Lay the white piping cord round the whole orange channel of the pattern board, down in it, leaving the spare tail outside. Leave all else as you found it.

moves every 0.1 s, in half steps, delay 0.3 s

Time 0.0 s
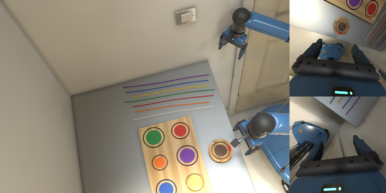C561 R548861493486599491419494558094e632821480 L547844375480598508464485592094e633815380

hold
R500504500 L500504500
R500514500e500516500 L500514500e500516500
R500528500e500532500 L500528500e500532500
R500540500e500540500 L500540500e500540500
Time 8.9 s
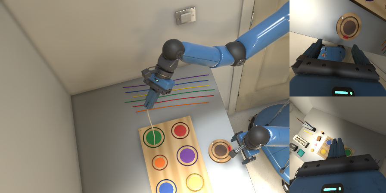C561 R457790388454568443423500563003e544797449 L547874375480598508464485592094e633845380

R488518483
R488516486
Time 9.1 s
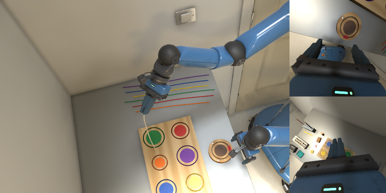C561 R455791386454567442422500563003e544795447 L547874375480598508464485592094e633845380

R490514487
R490510487
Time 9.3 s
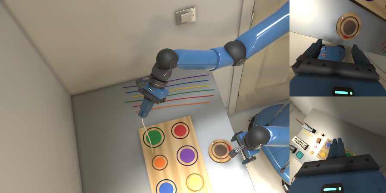C561 R454793384454567442422500563003e544794447 L547874375480598508464485592094e633845380

R489506484
R490502480
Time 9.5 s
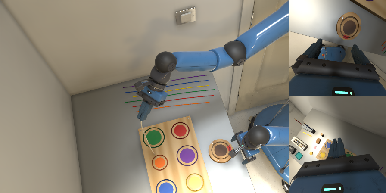C561 R453795382454567442422500563003e544793446 L547874375480598508464485592094e633845380

R493500477
R495498476
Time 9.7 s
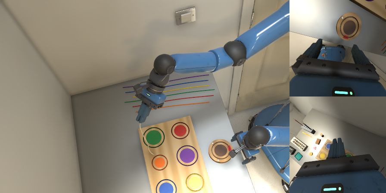C561 R451796380454567442422500563003e543791445 L547874375480598508464485592094e633845380

R499498474
R502500474
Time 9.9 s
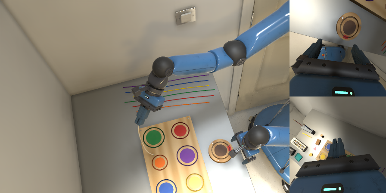C561 R450796378454567442422500563003e543789444 L547874375480598508464485592094e633845380

R504500475
R507498478
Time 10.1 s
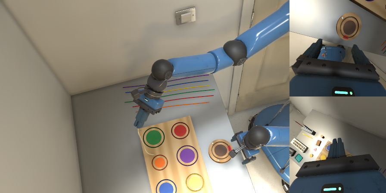C561 R450796375454567442422500563003e543787443 L547874375480598508464485592094e633845380

R511500478
R513500480
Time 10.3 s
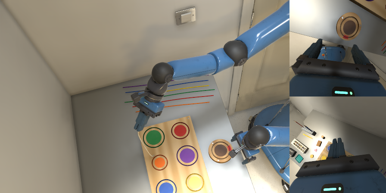C561 R450796371454567442422500563003e543785441 L547874375480598508464485592094e633845380

R513500482
R515500484
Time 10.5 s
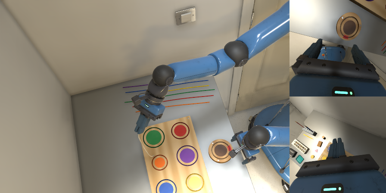C561 R451796370454567442422500563003e544785440 L547874375480598508464485592094e633845380

R518500486
R518500489
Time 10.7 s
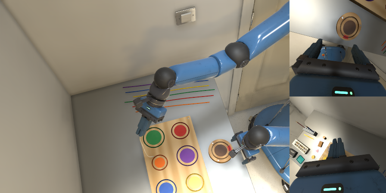C561 R453796368454567442422500563003e545785439 L547874375480598508464485592094e633845380

R519500492
R512502494
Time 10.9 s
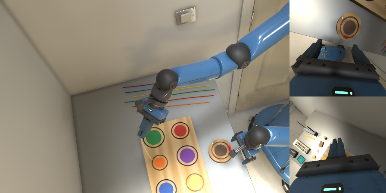C561 R455796366454567442422500563003e546787438 L547874375480598508464485592094e633845380

R508506496
R507506498
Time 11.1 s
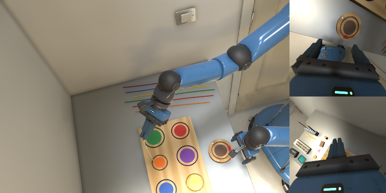C561 R457796365454567442422500563003e547788437 L547874375480598508464485592094e633845380

R507506498
hold
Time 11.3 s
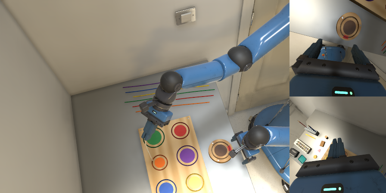C561 R458797364454567442422500563003e547789437 L547874375480598508464485592094e633845380

R503502500
hold
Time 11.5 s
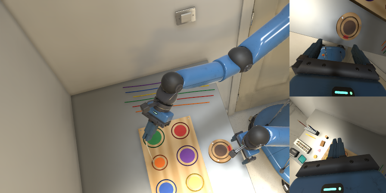C561 R458798364454567442422500563003e548790437 L547874375480598508464485592094e633845380

hold
hold
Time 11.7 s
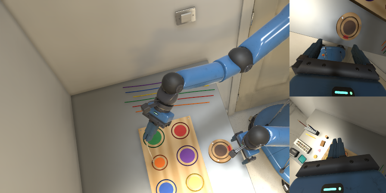C561 R458798364454567442422500563003e548790437 L547874375480598508464485592094e633845380

hold
hold
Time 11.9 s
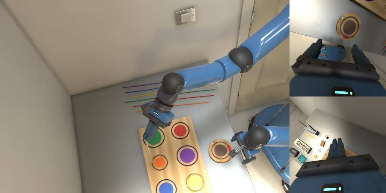C561 R458798364454567442422500563003e548790437 L547874375480598508464485592094e633845380

hold
hold
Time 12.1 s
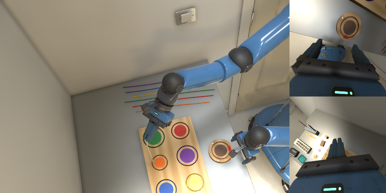C561 R458798364454567442422500563003e548790437 L547874375480598508464485592094e633845380

hold
hold
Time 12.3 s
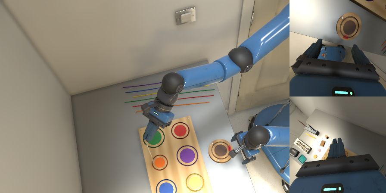C561 R458798364454567442422500563003e548790437 L547874375480598508464485592094e633845380

R490498507
R481500516
R478500519
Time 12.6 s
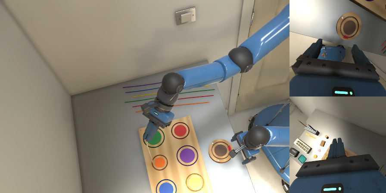C561 R458798364454567442422500563003e548790437 L547874375480598508464485592094e633845380

R482500514
R499504502
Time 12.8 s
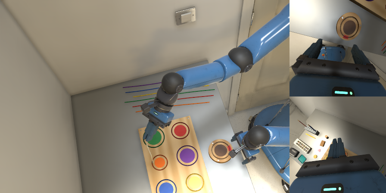C561 R457798365454567442422500563003e547789438 L547874375480598508464485592094e633845380

R517510490
R530512487
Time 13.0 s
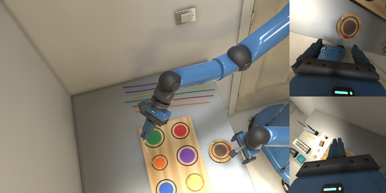C561 R454798367454567442422500563003e546788439 L547874375480598508464485592094e633845380

R532510491
R531512499
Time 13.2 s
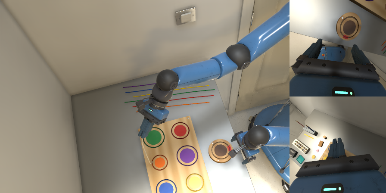C561 R456799366454567442422500563003e547790438 L547874375480598508464485592094e633845380

R530512503
R528512509
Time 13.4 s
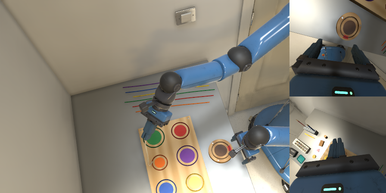C561 R459801365453567442422500563003e548794438 L547874375480598508464485592094e633845380

R529514515
R527516521
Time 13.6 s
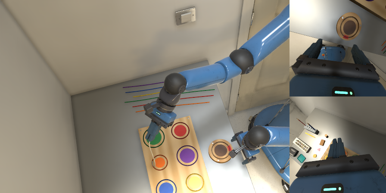C561 R462802366453567442422500563003e550798438 L547874375480598508464485592094e633845380

R523518525
R515520529
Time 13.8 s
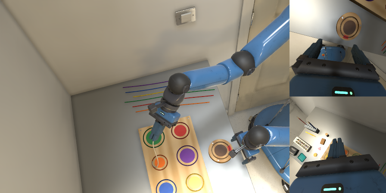C561 R466803367453567442422500563003e552802439 L547874375480598508464485592094e633845380

R510520533501500498500
R502520537
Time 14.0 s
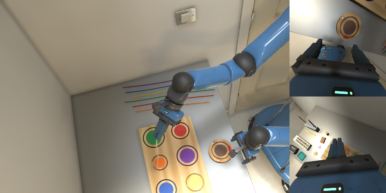C561 R468806370453567442422500563003e554806441 L547874375480598508464485592094e633845380

R495522536
R486524535
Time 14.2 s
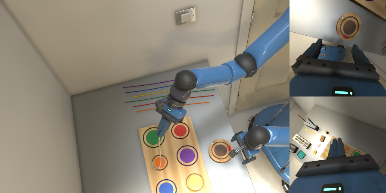C561 R469808373454567442422500563003e555810443 L547874375480598508464485592094e633845380

R480526533503500500500
R471526528
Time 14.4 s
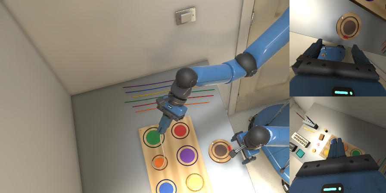C561 R469810377454568443422500563003e555812445 L547874375480598508464485592094e633845380

R466526519501500498500
R462526511
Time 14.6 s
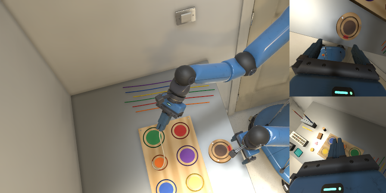C561 R467812380454568443422500563003e555813447 L547874375480598508464485592094e633845380

R462528504
R468528493
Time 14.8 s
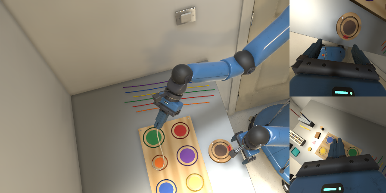C561 R464816383454569443422500563003e553812449 L547874375480598508464485592094e633845380

R471526485503500500500
R473528479
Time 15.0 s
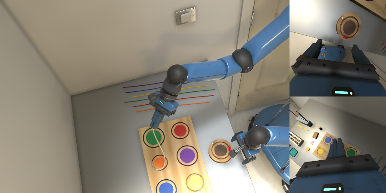C561 R459819384455569443422500563003e552810449 L547874375480598508464485592094e633845380

R478528476
R485528474
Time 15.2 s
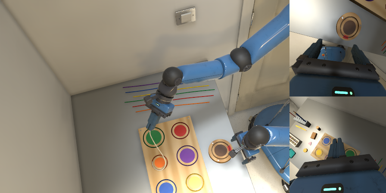C561 R455823382455570444422500562003e550807448 L547874375480598508464485592094e633845380

R489528472
R495526471501500498500
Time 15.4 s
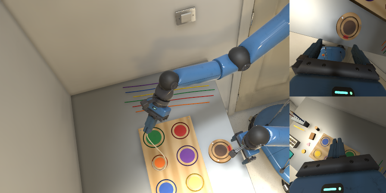C561 R452826380455570444422500562003e548803447 L547874375480598508464485592094e633845380

R502528471
R506526472
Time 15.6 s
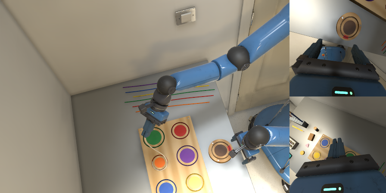C561 R451829377455570444422500562003e548800445 L547874375480598508464485592094e633845380

R511528473
R515526474501500498500
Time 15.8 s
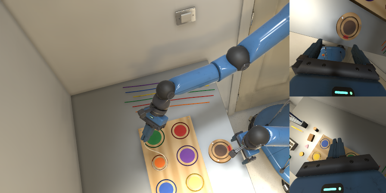C561 R451833373456571445422500562003e547797443 L547874375480598508464485592094e633845380

R519528479
R522528481
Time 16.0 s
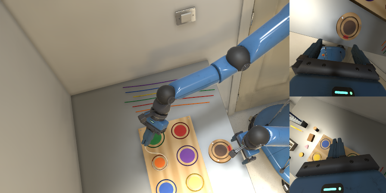C561 R452836370456571445422500562003e548797442 L547874375480598508464485592094e633845380

R525530484503500500500
R527526491
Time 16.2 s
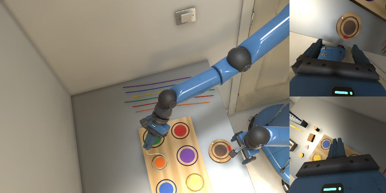C561 R453838368456571445422500562003e548797440 L547874375480598508464485592094e633845380

R529528495
R528528499
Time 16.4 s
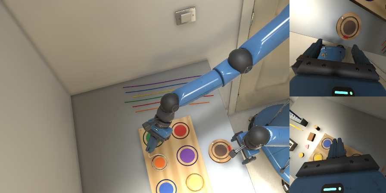C561 R456841366456571445422500562003e550799439 L547874375480598508464485592094e633845380

R528528503501500498500
R527528508
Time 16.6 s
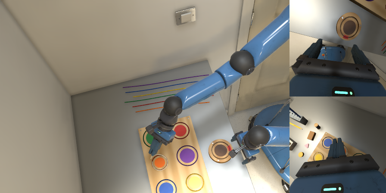C561 R460845365457572446422500562003e553804440 L547874375480598508464485592094e633845380

R526528512
R522530517
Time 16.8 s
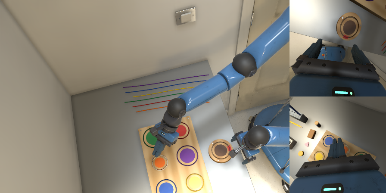C561 R463849365457572446422500562003e555808440 L547874375480598508464485592094e633845380

R518530519501500498500
R514530521
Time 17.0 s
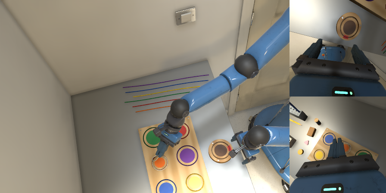C561 R466852367457573447422500563003e558812442 L547874375480598508464485592094e633845380

R511530521501500498500
R507534523
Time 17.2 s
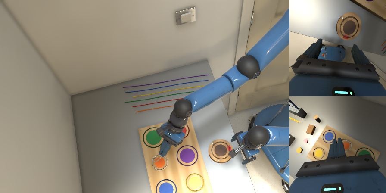C561 R468855369457573447422500563003e560816443 L547874375480598508464485592094e633845380

R505538524501500498500
R502542514
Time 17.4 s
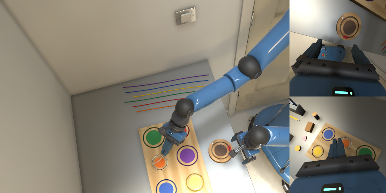C561 R469858371458573447422500563003e561818445 L547874375480598508464485592094e633845380

R503546502503500500500
R516548482
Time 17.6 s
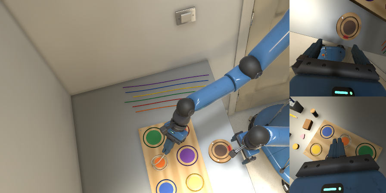C561 R469862373458574447422500563003e562820446 L547874375480598508464485592094e633845380

R531548463502500497500
R539550459
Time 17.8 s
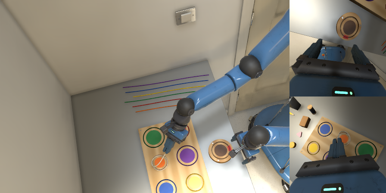C561 R470868374458575448422500562003e562820446 L547874375480598508464485592094e633845380

R539548462503500500500
R535548467503500500500
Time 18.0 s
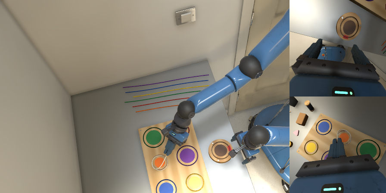C561 R473874370459575449422500563003e563820444 L547874375480598508464485592094e633845380

R531546473
R520542483
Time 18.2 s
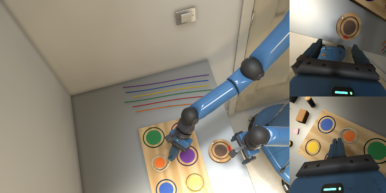C561 R477879366459576449422500563003e565820442 L547874375480598508464485592094e633845380

R513534490
R506518495
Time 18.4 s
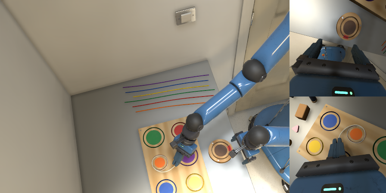C561 R480884363460576450422500562003e565819440 L547874375480598508464485592094e633845380

R501506498
hold
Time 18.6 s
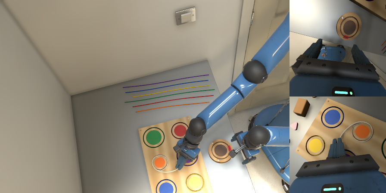C561 R482888362460576450422500562003e565817438 L547874375480598508464485592094e633845380

hold
R502498501501500498513
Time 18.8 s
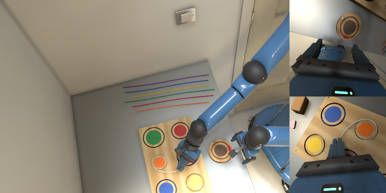C561 R482889361459576450422500562003e564816437 L547874375480598508464485592094e633845380

hold
hold
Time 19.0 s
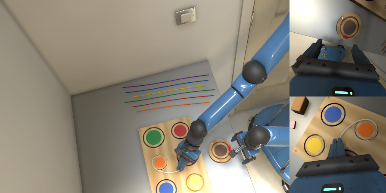C561 R482889361460576450422500562003e564816437 L547874375480598508464485592094e633845380

R500500500
R500496500499500502504
